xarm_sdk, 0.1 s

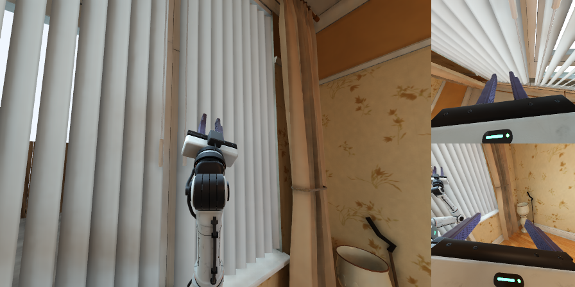R 328 -329 1140, 66 74 -15, 66 -66 -36, 128. L 358 462 1452, 38 61 70, -92 30 25, 36. Camera 118 73 1335, 55 83 9, 83 -55 0
right.set_servo_cartesian([328.5, -328.6, 1140.1, -112.1, -67.2, -21.1])
right.set_gripper_position(850)
left.set_servo_cartesian([357.9, 462.0, 1452.0, 19.6, 42.3, 85.7])
left.set_gripper_position(237)

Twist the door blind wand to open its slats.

right.set_servo_cartesian([328.3, -328.6, 1140.1, -112.0, -67.2, -21.1])
left.set_servo_cartesian([338.8, 485.1, 1441.6, 22.8, 52.0, 87.6])
